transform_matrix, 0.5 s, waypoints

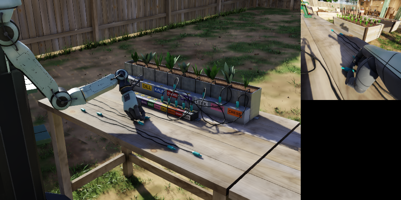R 442 480 4, 42 30 -86, 58 -81 0, 0, tips 22 40 128, 25 67 131, 8 52 79, -14 49 71. Base. Camera 1554 -627 760, -64 67 -38, 73 68 -3
matrix: 0.700 0.581 0.415 0.442 0.499 -0.814 0.298 0.480 0.511 -0.002 -0.860 0.004; gripper: 0.000; thumb: 0.022 0.040 0.128; index: 0.025 0.067 0.131; middle: 0.008 0.052 0.079; ring: -0.014 0.049 0.071
base: 0.000 0.000 0.000

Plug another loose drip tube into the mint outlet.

matrix: 0.699 0.581 0.417 0.441 0.498 -0.814 0.300 0.503 0.513 -0.002 -0.858 0.004; thumb: 0.023 0.045 0.126; index: 0.026 0.061 0.128; middle: 0.008 0.055 0.075; ring: -0.014 0.052 0.067
